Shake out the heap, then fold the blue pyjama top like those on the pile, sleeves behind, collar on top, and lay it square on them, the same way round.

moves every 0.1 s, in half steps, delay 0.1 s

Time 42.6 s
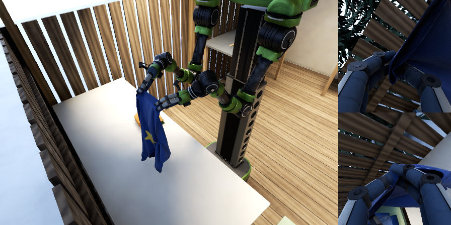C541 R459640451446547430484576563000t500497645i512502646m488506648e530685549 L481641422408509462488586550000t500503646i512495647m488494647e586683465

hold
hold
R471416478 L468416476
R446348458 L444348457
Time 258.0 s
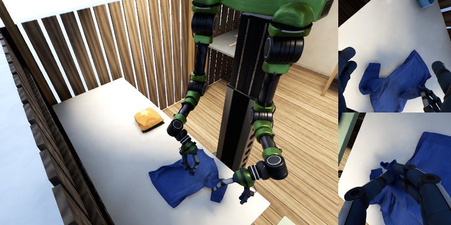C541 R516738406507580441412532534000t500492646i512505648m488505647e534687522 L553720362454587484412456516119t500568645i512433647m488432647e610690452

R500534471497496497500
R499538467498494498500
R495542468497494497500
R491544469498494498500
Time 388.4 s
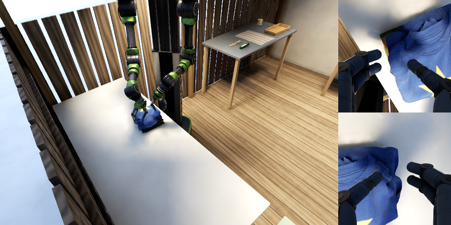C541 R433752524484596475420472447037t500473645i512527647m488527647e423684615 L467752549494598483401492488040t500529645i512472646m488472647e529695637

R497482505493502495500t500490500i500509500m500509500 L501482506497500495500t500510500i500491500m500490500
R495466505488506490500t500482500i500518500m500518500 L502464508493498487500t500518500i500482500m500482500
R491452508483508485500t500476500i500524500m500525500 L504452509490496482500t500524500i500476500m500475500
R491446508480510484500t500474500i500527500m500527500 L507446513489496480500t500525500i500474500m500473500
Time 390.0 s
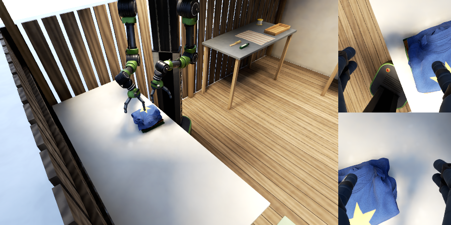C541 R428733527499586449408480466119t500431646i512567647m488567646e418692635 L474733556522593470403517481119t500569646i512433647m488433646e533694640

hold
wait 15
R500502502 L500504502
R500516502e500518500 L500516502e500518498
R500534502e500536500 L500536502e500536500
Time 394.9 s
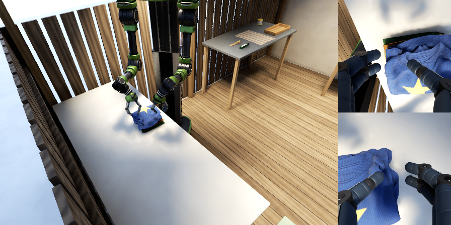C541 R423747534514578439410485459032t500475645i512524646m488524646e417708646 L469744533494599510406497465039t500528645i512471646m488472646e520706613

R502502508491494496500t500503500i500498500m500498500 L460502449509486502500t500503501i500499500m500498500
R504502507491494496500t500496502i500502501m500502501 L456502446505486497500i500499500m500498500
R504504507493494495500 L451506445500486492500
R503506505493494495500t500496501 L447508442500488490500
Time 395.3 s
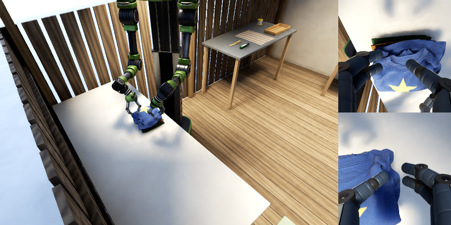C541 R424747535518575436411485457023t500480644i512520646m488520646e417708647 L463744525490598517409498459037t500527645i512473646m488473646e516703603

R503506505493494495500 L444512438500488490500
R503508505493494497500 L441514435500488490500
R503508505493494497500 L441514437500488490500
R505508505493496497500 L445514442498488490500
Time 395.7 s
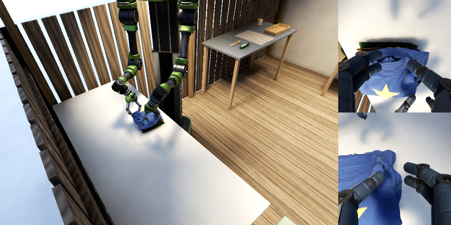C541 R424748536522572434412485455029t500476645i512522646m488522646e418708649 L455746516494598517412503453039t500529645i512473646m488472646e509697593

R505506505493496497500 L453510453498490492500
L463508463499492494500
L476504476
hold
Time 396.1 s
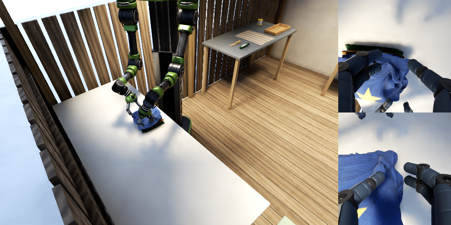C541 R425750536524570432413485453029t500476645i512522646m488522646e418708650 L447748507498599517415507448039t500529645i512473646m488472646e502690584

hold
hold
hold
hold
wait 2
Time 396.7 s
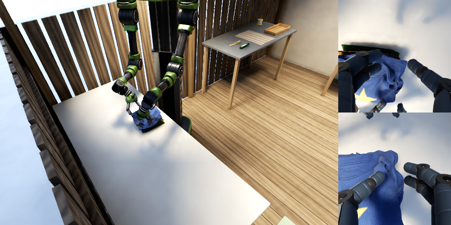C541 R425750536524569432413485453029t500476645i512522646m488522646e418708650 L445749505499599516415508447039t500529645i512473646m488472646e501689582

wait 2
R504502499
R509504494t500504499i500498500m500498500
R514508489t500501500i500501500m500501500
R517512486t500503499i500498499m500498499
R519516484t500499500i500499500m500500501
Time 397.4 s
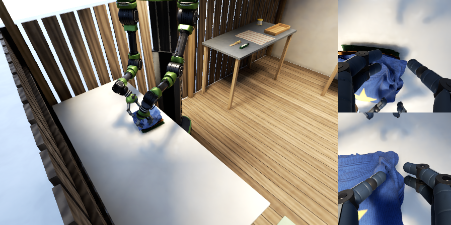C541 R426750535524569432413485453026t500478645i512522646m488521646e418708649 L445749506499599516415508447039t500529645i512473646m488472646e501689582

R521520481
R522522481t500499501i500500501m500500501
R522524481
R521526481
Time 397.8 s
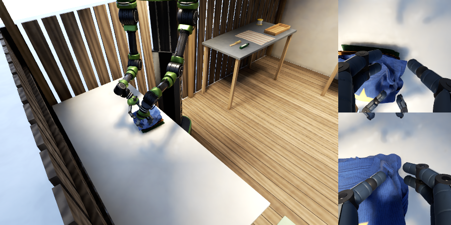C541 R429753532524569432413485453026t500478645i512521646m488521647e418708647 L445749505499599516415508447039t500529645i512473646m488472646e501689582

R519528484
R515528484
R514526487
R510522490
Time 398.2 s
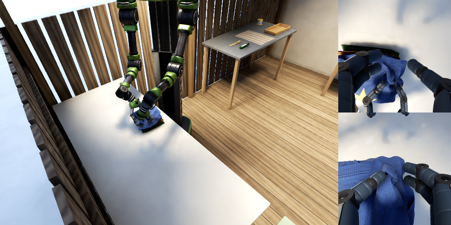C541 R431757530524569432413485453027t500478646i512521647m488521647e417707644 L445749505499599516415508447039t500529645i512473646m488472646e501689583

R509518494
hold
hold
hold
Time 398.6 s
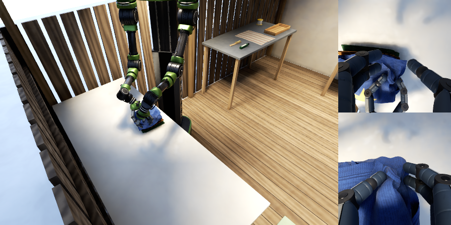C541 R433761528525569432413485453027t500478646i512521647m488521647e417707642 L445749505499599516415508447039t500529645i512473646m488472646e501689583

hold
hold
R502498502497504505500
R505496503493510508500
R507494505490516512500
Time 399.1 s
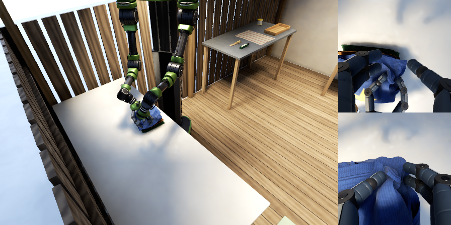C541 R433761527524569432413485453027t500478646i512521647m488521647e417707642 L445749505499599516415508447039t500529645i512473646m488472646e501689583

R507492505488518513500
hold
hold
hold
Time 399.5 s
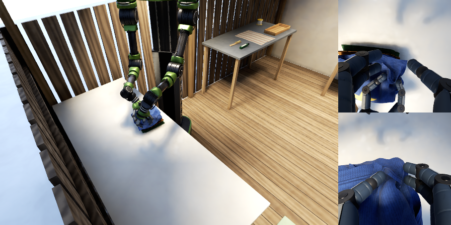C541 R434760528513567427410476462027t500478646i512521647m488521647e419708647 L445749506499599516415508447039t500529645i512473646m488472646e501689583

hold
hold
Rt500504500i500496500m500496500
Rt500505500i500494500m500494500
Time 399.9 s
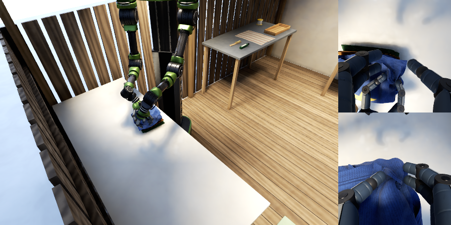C541 R434760528513566426410476463026t500478646i512521647m488521647e419708648 L445749505499599517415508447039t500529645i512473646m488472646e501689582

Rt500506500m500494500
Rt500506500i500494500m500494500
Rt500506500i500494500m500494500
Rt500506500i500494500m500494500
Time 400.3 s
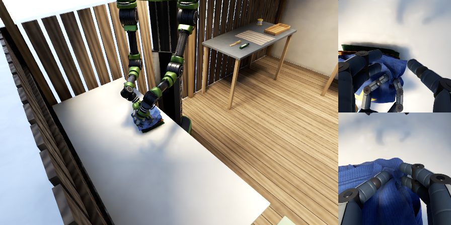C541 R434760528513566426410476463014t500484646i512515647m488515647e419708648 L445749506499599516415508447039t500529645i512473646m488472646e501689583

Rt500506500i500494500m500494500
Rt500506500i500494500m500493500
Rt500506499i500494499m500493499
Rt500506500i500494500m500492499
